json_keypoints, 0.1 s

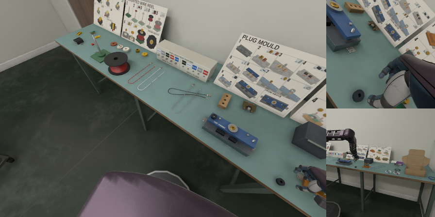R 336 -403 90, 0 0 -100, 100 1 0, 25, tips 13 14 104, 13 65 105, 5 37 63, -8 34 55, -18 33 50. Base. Camera 114 24 601, 51 22 -83, 40 -92 0
{"arm": {"points": [335.7, -403.5, 210.4, 313.9, -403.2, 90.3, 358.5, -402.7, 90.5], "thumb": [12.6, 13.8, 104.1], "index": [12.8, 65.2, 105.0], "middle": [5.2, 36.6, 62.5], "ring": [-8.1, 34.1, 55.0], "little": [-17.9, 32.9, 50.1]}, "base": [0.0, 0.0, 0.000]}

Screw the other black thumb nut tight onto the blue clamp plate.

{"arm": {"points": [335.1, -403.5, 203.3, 313.3, -403.3, 83.2, 357.8, -402.8, 83.4], "thumb": [12.5, 14.0, 104.1], "index": [12.8, 65.0, 105.0], "middle": [5.2, 36.7, 62.6], "ring": [-8.2, 34.4, 54.3], "little": [-18.0, 32.9, 49.5]}, "base": [0.0, -0.1, 0.000]}
